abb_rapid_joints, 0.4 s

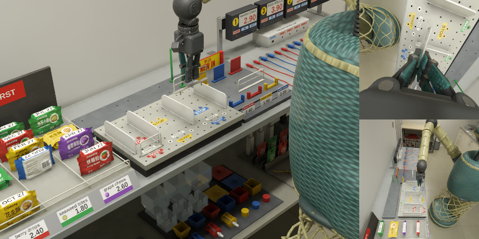R joints 132 16 59 115 -56 -62 -8, 567 85 177, 0 0 -100, 100 -4 0, 3. Torso joints 613. Camera -571 1155 975, 64 -57 -52, -68 -73 -4
MoveAbsJ [132.4,15.6,59.1,115.4,-55.8,-61.6,-8.3], vmax, fine, tool0;
g_MoveTo 2.9;
Set_torso [612.9];

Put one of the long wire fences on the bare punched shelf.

MoveAbsJ [129.9,6.7,59.8,113.9,-56.9,-56.3,-1.6], vmax, fine, tool0;
g_MoveTo 0.0;
